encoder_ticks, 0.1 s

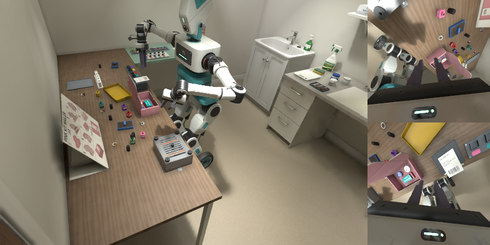R joints 111 68 -89 127 -69 89 -75, 353 -223 232, 7 21 -98, -69 -69 -19, 36. L joints 72 77 -64 106 -62 79 -94, 423 266 189, 5 -59 -81, 84 -41 35, 36. Torso joints 308. Base. Camera 918 1213 953, -43 -64 -64, -85 52 5
3310,2825,1030,3490,1263,3059,1195,36,2862,2920,1322,3249,1346,2947,978,36,308,0,0,2048

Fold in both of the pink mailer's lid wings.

3282,2841,1024,3446,1275,3034,1177,36,2855,2866,1315,3183,1366,2954,1004,36,308,0,0,2048
